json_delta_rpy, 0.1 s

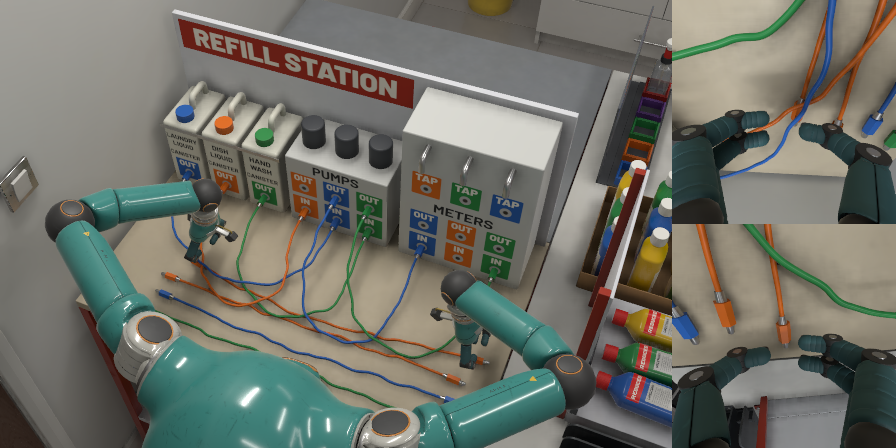R 469 -271 44, 6 -23 -97, 100 3 6, 27, tips 0 -22 129, 12 22 130, -12 22 130. L 479 419 53, 6 23 -97, -100 6 -5, 28, tips 0 23 129, 12 -22 131, -12 -22 131. Base. Camera -492 -436 1623, 57 29 -77, 42 -91 -3

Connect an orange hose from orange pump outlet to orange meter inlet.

{"right": {"position": {"x": 0.0, "y": 2.9, "z": -9.6}, "rotation": {"roll": 0.0, "pitch": 0.1, "yaw": 0.8}, "grip": 0.17, "thumb": {"thumb_x": 0.0, "thumb_y": 3.5, "thumb_z": -2.3}, "index": {"index_x": 0.0, "index_y": -2.7, "index_z": -1.1}, "middle": {"middle_x": 0.0, "middle_y": -2.7, "middle_z": -1.1}}, "left": {"position": {"x": 7.5, "y": -6.9, "z": -3.6}, "rotation": {"roll": 0.0, "pitch": 0.1, "yaw": -1.6}, "grip": 0.22}}
